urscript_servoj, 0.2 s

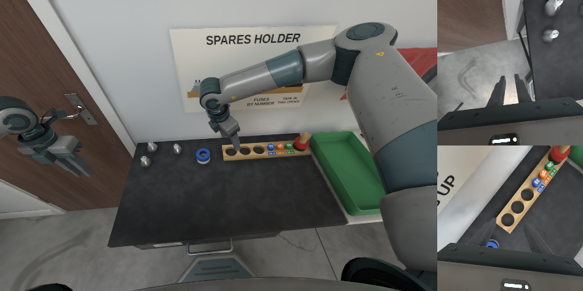R joints 99 16 -111 105 -96 85 -32, 582 -84 911, 15 -27 -95, -86 -51 0, 78. L joints 85 78 -91 120 86 -84 41, 467 446 913, 1 -1 -100, -4 -100 1, 26. Torso joints 703. Base. Head -4 50. Camera 132 -3 1423, 64 -5 -77, -7 -100 0
servoj([1.7298, 0.2829, -1.9412, 1.8365, -1.6782, 1.4880, -0.5516]) # right
rq_move(99) # right
servoj([1.4752, 1.3574, -1.5895, 2.1031, 1.4937, -1.4671, 0.7091]) # left
rq_move(204) # left
set_torso([0.703])
set_base([0.000, 0.000, 0.0000])
set_head([-0.0687, 0.8715])

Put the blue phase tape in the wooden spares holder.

servoj([1.6950, 0.1740, -1.9258, 1.7582, -1.6748, 1.4925, -0.5171]) # right
